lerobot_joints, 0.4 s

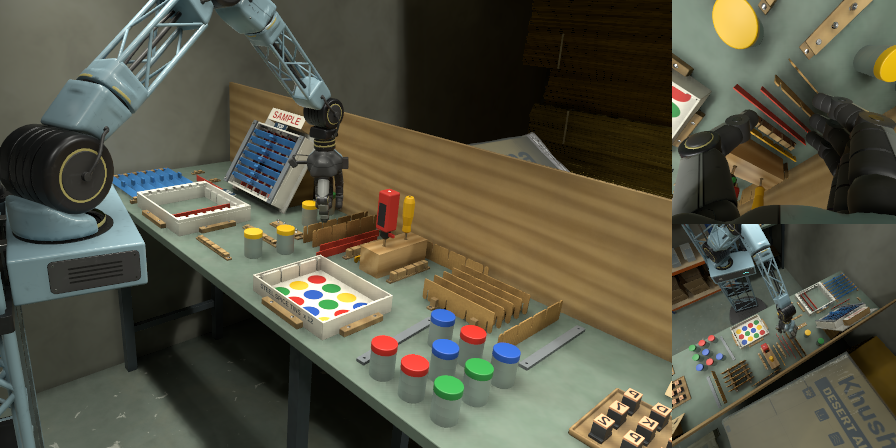R joints -32 46 -12 92 10 39 -37, 753 302 124, 9 0 -100, 58 82 5, 70, tips 0 -47 176, 30 45 178, 0 46 178, -30 45 178. Torso joints 594. Base. Camera 17 -1020 672, 47 80 -37, 87 -48 6
{"j1.pos": -32.4, "j2.pos": 45.7, "j3.pos": -11.7, "j4.pos": 91.5, "j5.pos": 9.6, "j6.pos": 38.8, "j7.pos": -37.3, "grip.pos": 46, "thumb_x.pos": 0.0, "thumb_y.pos": -47.4, "thumb_z.pos": 176.0, "index_x.pos": 30.3, "index_y.pos": 45.3, "index_z.pos": 178.2, "middle_x.pos": 0.0, "middle_y.pos": 45.8, "middle_z.pos": 178.3, "ring_x.pos": -30.3, "ring_y.pos": 45.2, "ring_z.pos": 178.1, "t1.pos": 593.7, "forward.pos": 0.0, "left.pos": 0.0, "turn_left.pos": 0.0}

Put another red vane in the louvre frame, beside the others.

{"j1.pos": -34.0, "j2.pos": 51.0, "j3.pos": -18.4, "j4.pos": 82.8, "j5.pos": 16.7, "j6.pos": 40.5, "j7.pos": -16.6, "grip.pos": 46, "thumb_x.pos": 0.0, "thumb_y.pos": -47.4, "thumb_z.pos": 175.5, "index_x.pos": 30.3, "index_y.pos": 44.7, "index_z.pos": 178.3, "middle_x.pos": 0.0, "middle_y.pos": 45.4, "middle_z.pos": 178.2, "ring_x.pos": -30.3, "ring_y.pos": 45.6, "ring_z.pos": 178.2, "t1.pos": 593.9, "forward.pos": 0.1, "left.pos": 0.0, "turn_left.pos": 0.0}
